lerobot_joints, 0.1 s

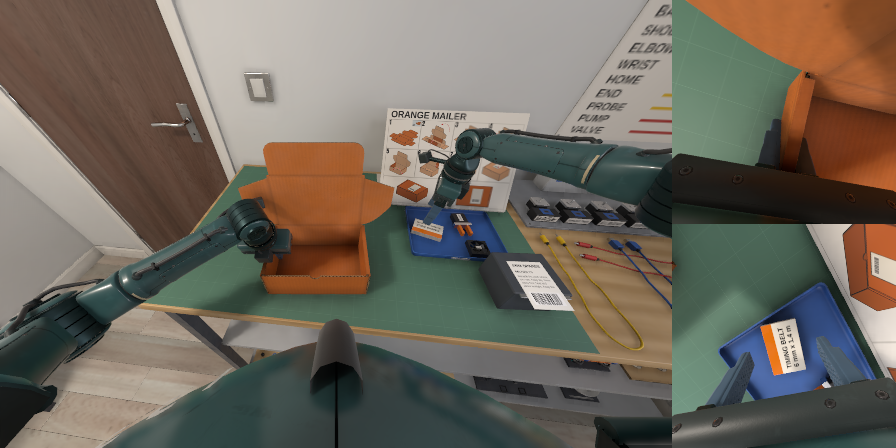R joints 92 39 -107 66 105 -69 -41, 589 -269 929, 7 15 -99, 90 -43 -1, 77. L joints 43 37 -56 109 39 -91 55, 477 161 872, 33 0 -94, 0 -100 0, 9. Torso joints 424. Base. Head 0 45. Camera 111 0 1354, 71 0 -71, 0 -100 0
{"right_j1.pos": 92.0, "right_j2.pos": 38.9, "right_j3.pos": -106.8, "right_j4.pos": 65.6, "right_j5.pos": 104.6, "right_j6.pos": -69.5, "right_j7.pos": -40.8, "right_grip.pos": 70, "left_j1.pos": 42.8, "left_j2.pos": 36.6, "left_j3.pos": -55.9, "left_j4.pos": 108.9, "left_j5.pos": 39.4, "left_j6.pos": -91.2, "left_j7.pos": 55.2, "left_grip.pos": 8, "t1.pos": 424.1, "forward.pos": 0.0, "left.pos": 0.0, "turn_left.pos": 0.0, "pan.pos": 0.1, "tilt.pos": 45.0}

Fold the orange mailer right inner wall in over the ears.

{"right_j1.pos": 91.2, "right_j2.pos": 38.8, "right_j3.pos": -106.7, "right_j4.pos": 65.3, "right_j5.pos": 104.3, "right_j6.pos": -68.9, "right_j7.pos": -41.1, "right_grip.pos": 70, "left_j1.pos": 42.7, "left_j2.pos": 36.5, "left_j3.pos": -56.0, "left_j4.pos": 108.8, "left_j5.pos": 39.3, "left_j6.pos": -91.1, "left_j7.pos": 55.1, "left_grip.pos": 0, "t1.pos": 424.1, "forward.pos": 0.0, "left.pos": 0.0, "turn_left.pos": 0.0, "pan.pos": 0.1, "tilt.pos": 44.9}
